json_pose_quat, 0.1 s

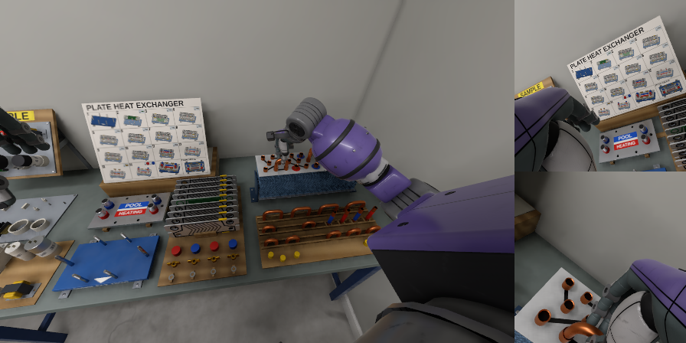R 484 -328 218, -2 -3 -100, 95 -30 -1, 8, tips 15 33 124, 24 56 125, 6 55 126, -10 42 56. L 408 168 444, 0 0 -100, -100 0 0, 96, tips 15 12 123, 21 -106 124, 4 -106 125, -13 -107 122. Base. Head -27 44. Camera 102 -37 609, 64 -33 -70, -46 -89 0
{"right": {"position": [0.484, -0.328, 0.218], "rotation": [0.007, 0.807, 0.590, -0.018], "gripper": 0.008, "thumb": [0.015, 0.033, 0.124], "index": [0.024, 0.056, 0.125], "middle": [0.006, 0.055, 0.126], "ring": [-0.010, 0.042, 0.056]}, "left": {"position": [0.408, 0.168, 0.444], "rotation": [0.000, 0.707, -0.707, 0.001], "gripper": 0.096, "thumb": [0.015, 0.012, 0.123], "index": [0.021, -0.106, 0.124], "middle": [0.004, -0.106, 0.125], "ring": [-0.013, -0.107, 0.122]}, "base": [0.000, 0.000, 0.000], "head": [-0.473, 0.769]}

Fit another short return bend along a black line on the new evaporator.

{"right": {"position": [0.484, -0.328, 0.213], "gripper": 0.000, "thumb": [0.016, 0.043, 0.121], "index": [0.023, 0.051, 0.123], "middle": [0.006, 0.050, 0.123]}}
